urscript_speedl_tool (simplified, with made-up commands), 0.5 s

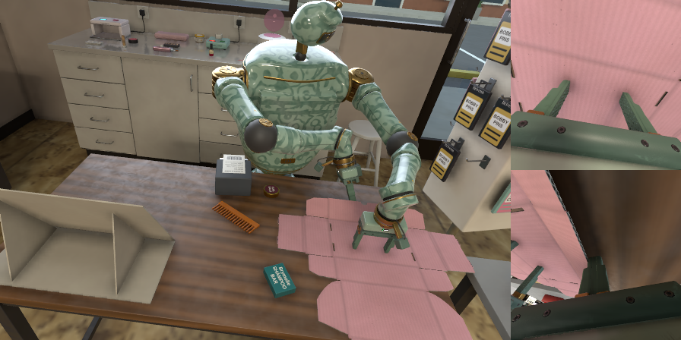R 377 653 803, 34 88 -35, 8 34 94, 0. L 388 670 615, 1 99 12, -100 0 9, 80. Base. Camera 686, 5 57 82, 100 -8 0

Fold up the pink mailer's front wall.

right: speedl(in_tool([-0.008, -0.097, -0.021, 0.02, 0.00, 0.00]), a=5)
right: rq_move(255)
left: speedl(in_tool([0.000, 0.000, 0.000, 0.00, 0.00, 0.00]), a=5)
left: rq_move(69)
set_base([0.000, 0.000, 0.000])
